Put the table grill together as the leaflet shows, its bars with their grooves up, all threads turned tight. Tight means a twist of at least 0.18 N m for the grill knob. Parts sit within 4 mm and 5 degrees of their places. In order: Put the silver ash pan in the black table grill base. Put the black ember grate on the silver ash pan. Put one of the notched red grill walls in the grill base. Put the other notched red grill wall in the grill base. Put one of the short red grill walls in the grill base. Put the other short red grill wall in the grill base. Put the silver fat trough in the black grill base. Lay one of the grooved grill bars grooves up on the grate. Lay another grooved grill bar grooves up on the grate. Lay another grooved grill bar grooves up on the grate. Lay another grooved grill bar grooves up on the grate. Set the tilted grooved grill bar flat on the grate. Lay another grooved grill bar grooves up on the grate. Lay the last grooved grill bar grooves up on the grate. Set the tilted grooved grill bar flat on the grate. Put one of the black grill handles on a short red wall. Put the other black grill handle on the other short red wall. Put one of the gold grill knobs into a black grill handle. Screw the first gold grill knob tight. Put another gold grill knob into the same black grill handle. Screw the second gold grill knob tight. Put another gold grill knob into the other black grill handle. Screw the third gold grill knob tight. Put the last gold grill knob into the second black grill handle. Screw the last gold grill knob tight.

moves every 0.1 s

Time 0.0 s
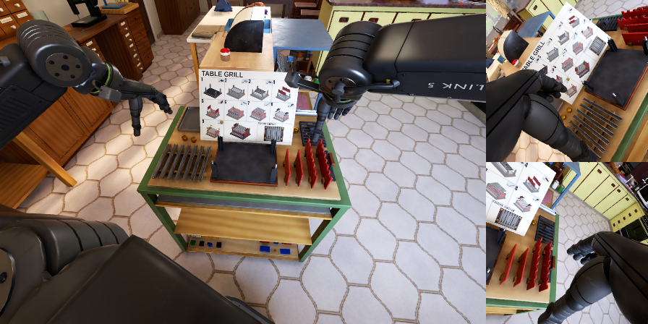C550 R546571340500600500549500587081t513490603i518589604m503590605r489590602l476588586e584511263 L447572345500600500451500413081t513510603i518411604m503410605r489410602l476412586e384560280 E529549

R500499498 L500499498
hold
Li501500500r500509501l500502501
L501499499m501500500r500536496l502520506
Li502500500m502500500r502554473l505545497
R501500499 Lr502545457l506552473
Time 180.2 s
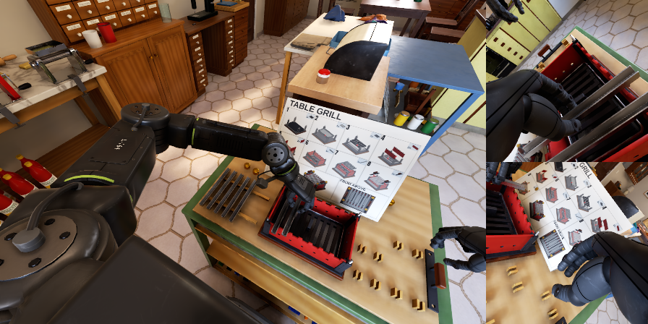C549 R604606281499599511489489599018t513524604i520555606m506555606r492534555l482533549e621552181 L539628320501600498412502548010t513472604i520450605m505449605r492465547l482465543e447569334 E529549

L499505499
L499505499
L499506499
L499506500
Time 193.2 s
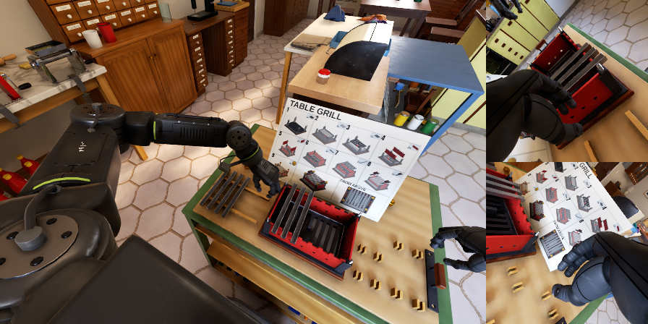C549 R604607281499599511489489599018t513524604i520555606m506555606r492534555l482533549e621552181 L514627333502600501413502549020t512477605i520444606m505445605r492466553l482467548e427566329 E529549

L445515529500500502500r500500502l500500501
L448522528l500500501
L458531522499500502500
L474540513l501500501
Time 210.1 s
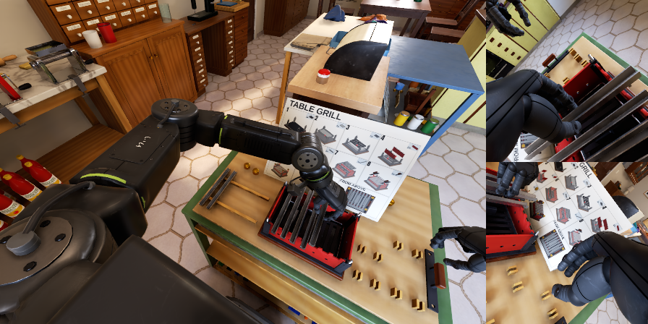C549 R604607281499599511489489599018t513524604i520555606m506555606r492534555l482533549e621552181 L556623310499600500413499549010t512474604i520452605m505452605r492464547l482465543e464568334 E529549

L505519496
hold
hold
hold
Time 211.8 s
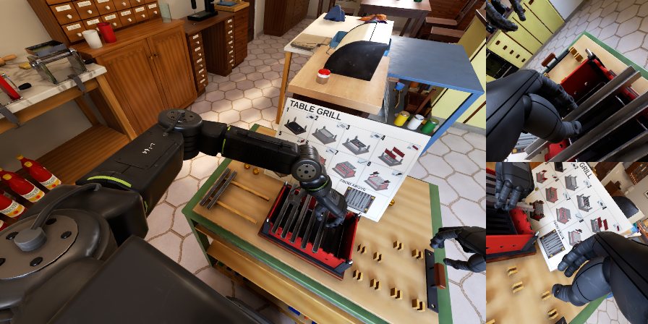C549 R604607281499599511489489599018t513524604i520555606m506555606r492534555l482533549e621552181 L558629309503600499412504548010t512474604i520452605m505452605r492464547l482465543e465572333 E529549

L499505500t500492498m500505497
L499506499
L499506500
L499505499
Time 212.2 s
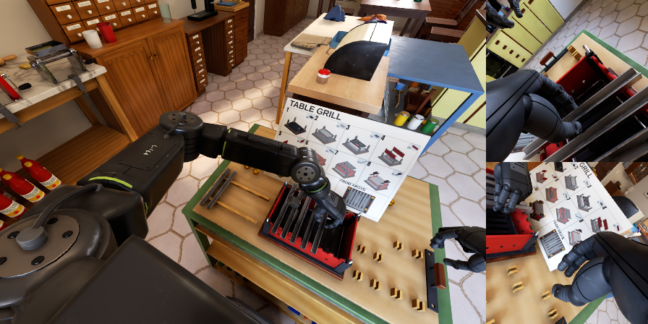C549 R604607281499599511489489599018t513524604i520555606m506555606r492534555l482533549e621552181 L558631309503600499412504548010t512475604i520452605m505452605r492464547l482465543e465573333 E529549

L499505500
L499504499
L498503499
L498501499
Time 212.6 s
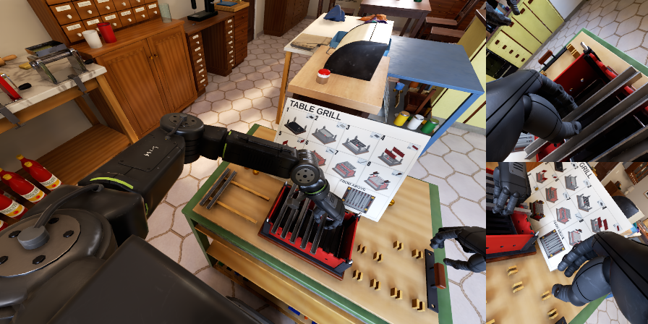C549 R604607281499599511489489599018t513524604i520555606m506555606r492534555l482533549e621552181 L558633309503600499412504548010t512475604i520452605m505452605r492464547l482465543e465574332 E529549

hold
hold
L499500500t500493499i499503499m500504499
Lt500498500i500501500m500501500
Lt500501500i500499500m500499500
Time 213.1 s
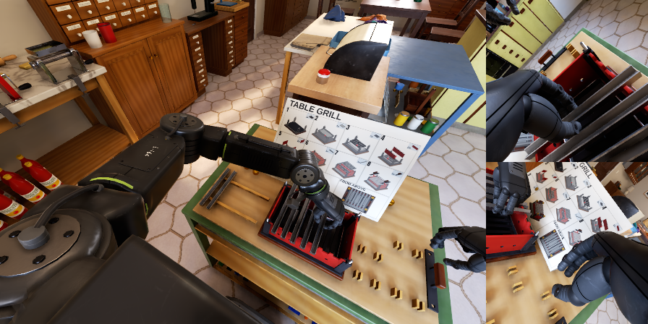C549 R604607281499599511489489599018t513524604i520555606m506555606r492534555l482533549e621552181 L558633309503600499412504548011t512475605i520452605m505452605r492464547l482465543e465575332 E529549

Lt500501500i500499500
Lt500502500i500498500m500498500
Lt500502500m500498500
hold
Lt500503500
L499499499
Lt500504500
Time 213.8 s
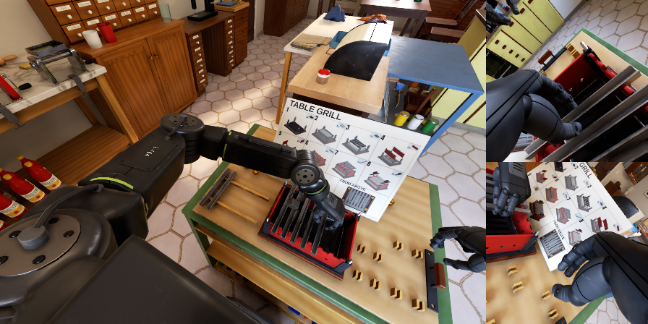C549 R604607281499599511489489599018t513524604i520555606m506555606r492534555l482533549e621552181 L558633309503600499412503548014t512476604i520449606m505449605r492464547l482465543e465575332 E529549

L499498499
L499496500t500504500
L498493500
L498490500
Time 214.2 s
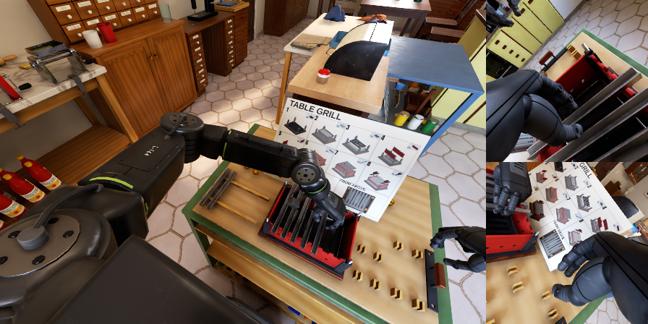C549 R604607281499599511489489599018t513524604i520555606m506555606r492534555l482533549e621552181 L558632309503600499412503548017t512479604i520449606m505449605r492464547l482465543e465574333 E529549

L497488500
L491489504502500504500
L484492508505500508500t500497501i500497500m500498500r500500503l500501503e498482505
L479494511507501512500t500496500r500501503
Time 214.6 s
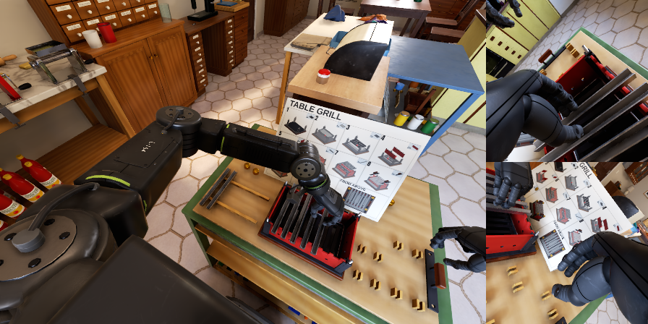C549 R604607281499599511489489599018t513524604i520555606m506555606r492534555l482533549e621552181 L554628311498600502412497548018t512479605i520448606m505448605r492465549l482465544e464571334 E529549

L477494512507501513500r500501506l501502505
L477494511507501513500t500497500m500499500r500501504l500500503
L477495511507500513500r500501504
L477495511507500512500l500500501
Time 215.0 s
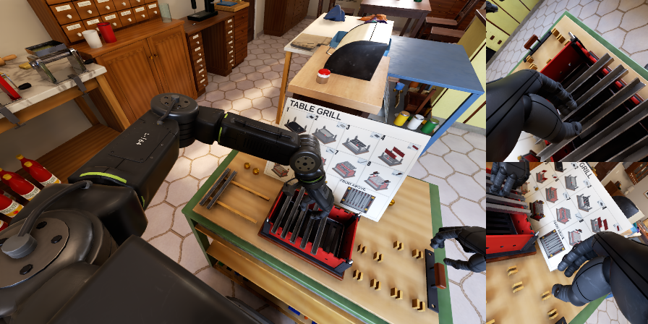C549 R604606281499599511489489599018t513524604i520555606m506555606r492534555l482533549e621552181 L546627316482598511414479547016t512475605i520446606m505446605r492466554l482466548e463564335 E529549

L478495511506500512500r500500502l500500501
L484499507504500508500l501501502
L492503504
L497504501501500502500
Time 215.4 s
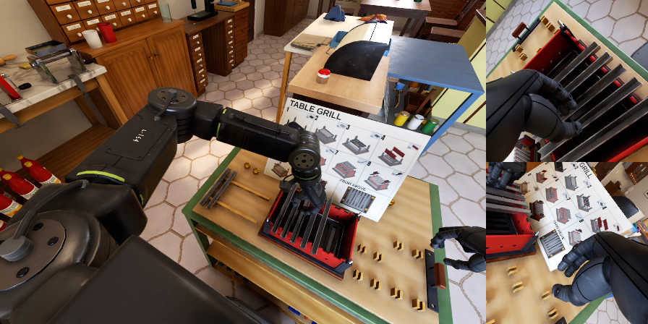C549 R604606281499599511489489599018t513524604i520555606m506555606r492534555l482533549e621552181 L541626318474595515417470546016t512475605i520446606m505446605r492466555l482467550e463561335 E529549

hold
hold
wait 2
L500502498
L501504498
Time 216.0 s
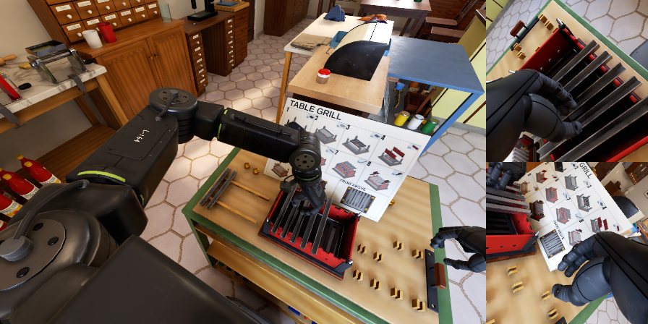C549 R604606281499599511489489599018t513524604i520555606m506555606r492534555l482533549e621552181 L541627318473595515417469546016t512475605i520446606m505446605r492466555l482467550e463562335 E529549

L502506498
L501505499
L501504499
L501503499
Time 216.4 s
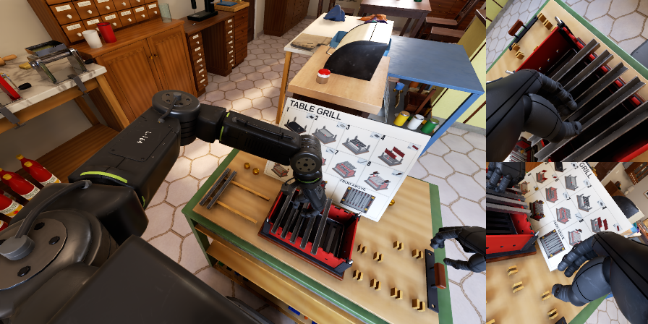C549 R604606281499599511489489599018t513524604i520555606m506555606r492534555l482533549e621552181 L542629318473595515417469546015t512475605i520447605m505447605r492466555l482467550e464563335 E529549

L501502498
Li500498500
L500502499
L500501499i501496501
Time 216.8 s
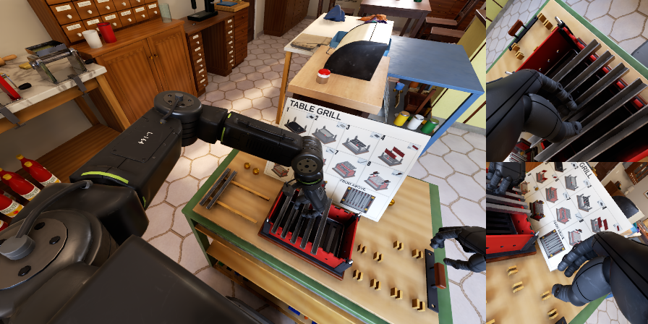C549 R604606281499599511489489599018t513524604i520555606m506555606r492534555l482533549e621552181 L543629317473595515417469546014t512475605i519449604m505447605r492466555l482467550e465563335 E529549

L499499499
L499497499i501495501m500498501
L498494500i501495501
L498491500i500496501
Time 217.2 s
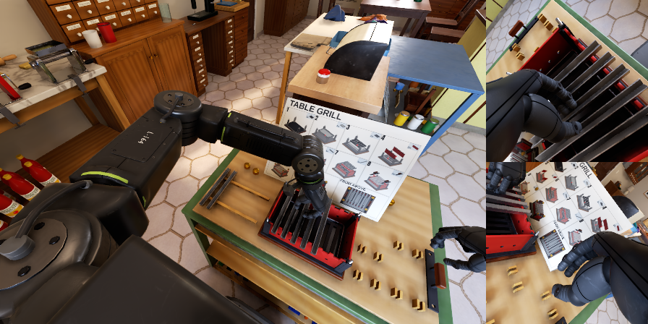C549 R604606281499599511489489599018t513524604i520555606m506555606r492534555l482533549e621552181 L543628317473595515417469546017t512475605i520444605m505446605r492466555l482467550e465563335 E529549

Li500499500m500501500
Li500502500m500501500
hold
L499499500
hold
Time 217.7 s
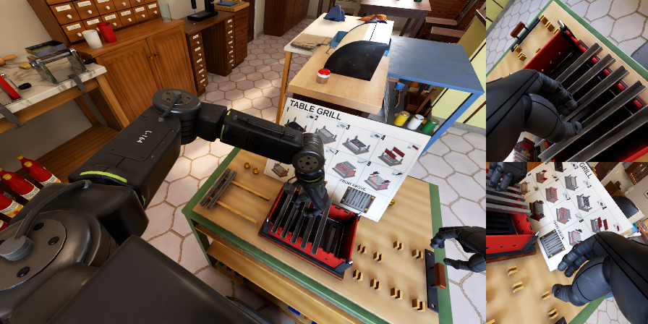C549 R604606281499599511489489599018t513524604i520555606m506555606r492534555l482533549e621552181 L543627317473595515417469546016t512475605i520446606m505447605r492466555l482467550e465562335 E529549

L497497500500500499500
L490488504499500498500
L479480510499500497500
L463485519497500495500e454491502
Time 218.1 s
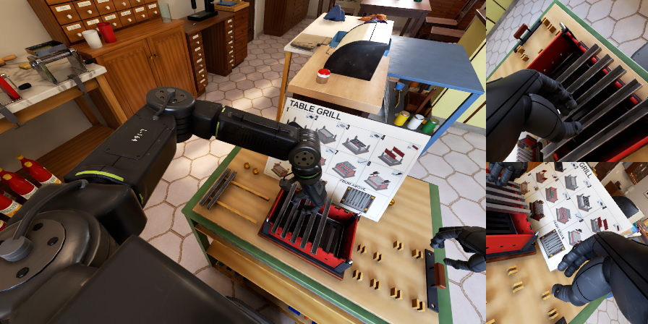C549 R604607281499599511489489599018t513524604i520555606m506555606r492534555l482533549e621552181 L540624319475596515416471546016t512475605i520446606m505447605r492466555l482467550e460561336 E529549

L449498526496500494500
L441510531495500493500
L439515532495500493500
L439516532496500493500
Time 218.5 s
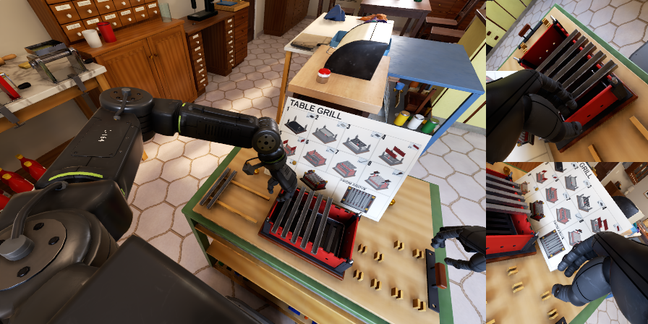C550 R604606281499599511489489599018t513524604i520555606m506555606r492534555l482533549e621552181 L522624329483598510414480548016t512475605i520446606m505447605r492466555l482467550e439561333 E529549

L439516532496500493500
L439516531496500493500e450502478
L440516532496500492500e457500478
L441517531496500492500
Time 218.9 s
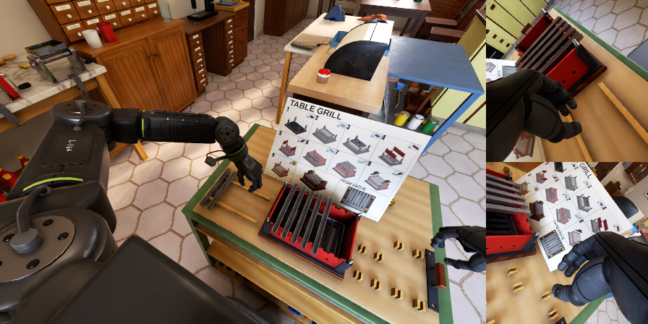C549 R604606281499599511489489599018t513524604i520555606m506555606r492534555l482533549e621552181 L501631340492600505413491548016t512475605i520446606m505447605r492466555l482467550e420563326 E529549

L443520530496500493500
L454527524497500495500
L468533517498500497500
L483526508
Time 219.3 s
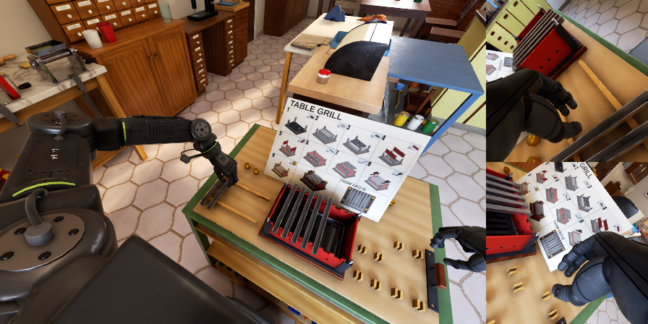C549 R604606281499599511489489599018t513524604i520555606m506555606r492534555l482533549e621552181 L484640349500600500413500548016t512475605i520446606m505447605r492466555l482467550e413566321 E529549

hold
hold
hold
hold
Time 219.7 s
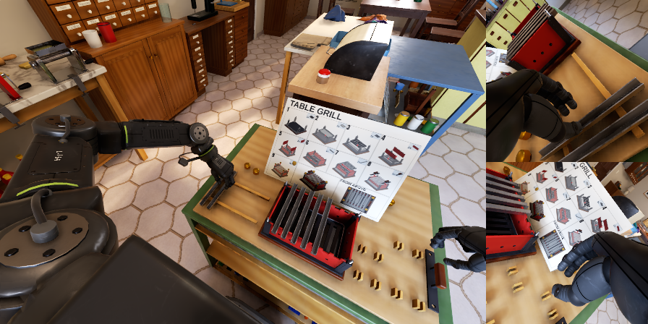C549 R604606281499599511489489599018t513524604i520555606m506555606r492534555l482533549e621552181 L482643350500600500413500549016t512475605i520446606m505447605r492466555l482467550e413567321 E529549

hold
L500500500
L500503500500500499500t500502500i500499500m500498500
L500508499
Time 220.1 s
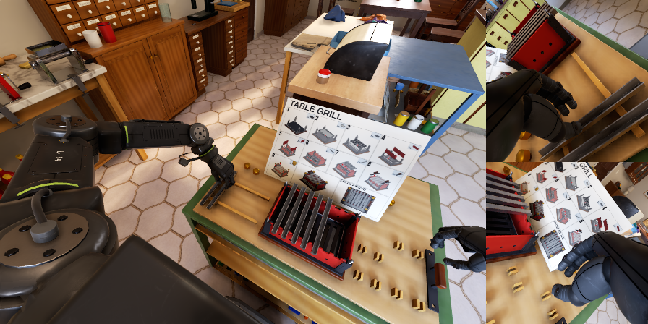C549 R604606281499599511489489599018t513524604i520555606m506555606r492534555l482533549e621552181 L483644350500600500413500549017t512476605i520446606m505446605r492466555l482467550e413567321 E529549

L500512499
L500513499
L500512500
L499511499
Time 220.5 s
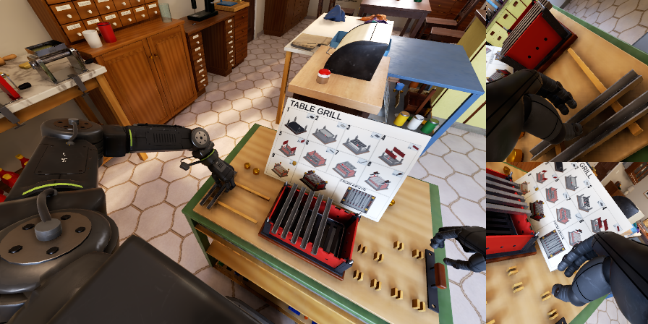C549 R604606281499599511489489599018t513524604i520555606m506555606r492534555l482533549e621552181 L483649350501600500413501549019t512477605i520445606m505445605r492466555l482467550e415569321 E529549

L500508499
L499505499
L500503499
hold
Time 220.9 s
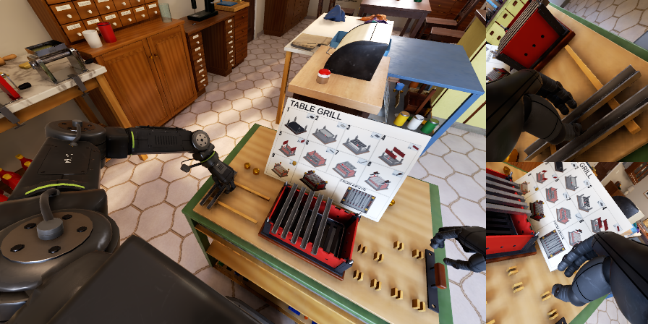C549 R604606281499599511489489599018t513524604i520555606m506555606r492534555l482533549e621552181 L483651350501600500413501549020t512477605i520445606m505445605r492466555l482467550e415570321 E529549

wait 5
Lt501499500
hold
hold
Lt500493500i500506500m500506500
hold
Lt500499500i499506500m500506500
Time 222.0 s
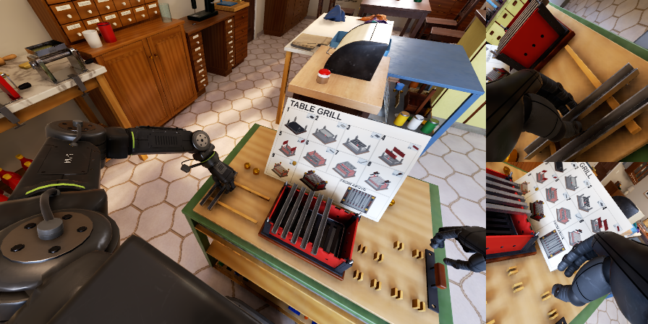C549 R604606281499599511489489599018t513524604i520555606m506555606r492534555l482533549e621552181 L483651350501600500413501549012t513473605i521449606m505448606r492466555l482467550e415571321 E529549

Lt500499499i499502499m500502499
Lt501493498i499504499m500503499r500500499
Lt501486496i499504498m500503498r500500497l500500498
L500499499
